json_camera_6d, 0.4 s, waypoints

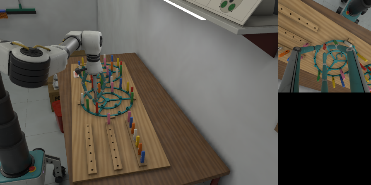R -215 27 1121, -7 85 52, -23 -52 82, 27, tips 0 -20 199, 18 10 199, -17 10 199. Base. Camera 769, 7 -84 -54
{"arm": {"position": [-0.215, 0.027, 1.121], "rotation": [-0.971, 0.065, -0.232, -0.231, -0.524, 0.820], "gripper": 0.027, "thumb": [0.000, -0.020, 0.199], "index": [0.018, 0.010, 0.199], "middle": [-0.017, 0.010, 0.199]}, "base": [0.000, 0.000, 0.000]}

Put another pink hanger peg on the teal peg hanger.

{"arm": {"position": [-0.144, 0.078, 1.072], "rotation": [-0.969, 0.073, -0.237, -0.238, -0.535, 0.811], "gripper": 0.028, "thumb": [0.000, -0.020, 0.199], "index": [0.018, 0.010, 0.199], "middle": [-0.017, 0.010, 0.199]}, "base": [0.000, 0.000, 0.000]}
